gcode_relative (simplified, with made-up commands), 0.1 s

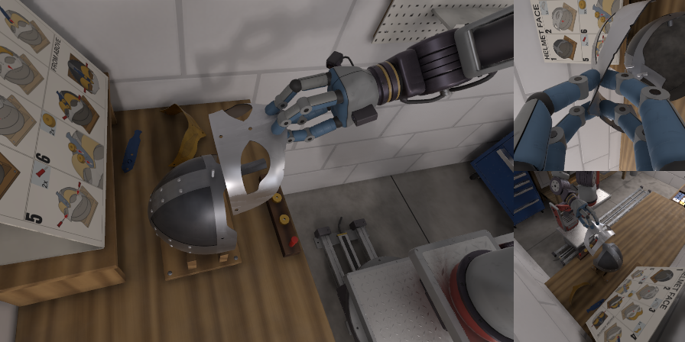R 656 -322 358, 93 -1 -37, -37 0 -93, 0, tips 19 -5 145, 18 6 146, -18 6 146, -18 -6 146. Base. Camera 821 -40 702, -26 -49 -83, -95 26 15

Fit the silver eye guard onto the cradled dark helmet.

G91 G1 X-0.3 Y3.4 Z-4.1 A-0.2 B-0.9 C0.0 S0.0
